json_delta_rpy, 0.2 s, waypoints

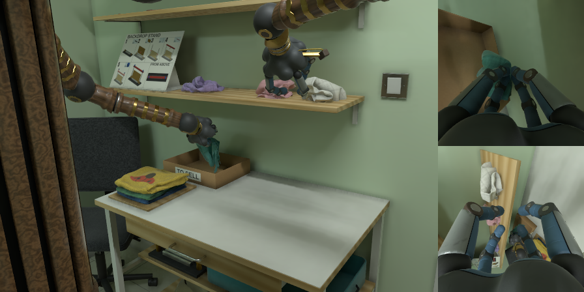R 683 -204 478, 77 16 -61, -57 61 -56, 49, tips 0 -34 179, 35 0 179, 0 34 179, -35 0 179. L 929 346 185, 84 34 -42, 23 47 85, 4, tips 0 11 182, 12 -2 182, 2 -13 180, -11 2 181. Base. Camera -357 -725 617, 76 59 -28, 61 -79 -4

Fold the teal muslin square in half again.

{"right": {"position": {"x": 0.0, "y": -0.1, "z": 0.0}, "thumb": {"thumb_x": 0.0, "thumb_y": 0.5, "thumb_z": 0.0}, "index": {"index_x": -0.3, "index_y": 0.0, "index_z": 0.0}, "middle": {"middle_x": 0.0, "middle_y": 0.1, "middle_z": 0.0}, "ring": {"ring_x": 0.3, "ring_y": 0.0, "ring_z": 0.0}}, "left": {"position": {"x": -2.5, "y": -3.7, "z": -1.7}, "rotation": {"roll": 4.8, "pitch": 2.2, "yaw": -3.4}, "grip": 0.00, "thumb": {"thumb_x": 0.0, "thumb_y": -19.5, "thumb_z": -11.0}, "index": {"index_x": -24.0, "index_y": 2.0, "index_z": -15.1}, "middle": {"middle_x": -2.0, "middle_y": 21.0, "middle_z": -13.1}, "ring": {"ring_x": 22.0, "ring_y": -2.0, "ring_z": -14.1}}}
